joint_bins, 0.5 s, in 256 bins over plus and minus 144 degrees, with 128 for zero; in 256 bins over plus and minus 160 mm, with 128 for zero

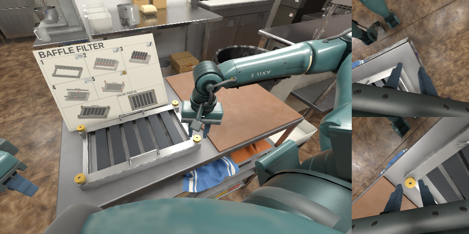R joints 103 68 -114 130 -95 77 -84, 338 -261 83, 0 0 -100, 56 83 0, 35. L joints 96 51 -92 124 -85 91 28, 365 176 155, 0 0 -100, 71 71 0, 36. Torso joints 411. Base. Head -30 46. Camera 99 -40 490, 60 -35 -72, -50 -87 0

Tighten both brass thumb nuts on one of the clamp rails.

130 127 127 128 130 128 87 82 126 120 125 124 125 124 180 84 126 128 128 128 128 128
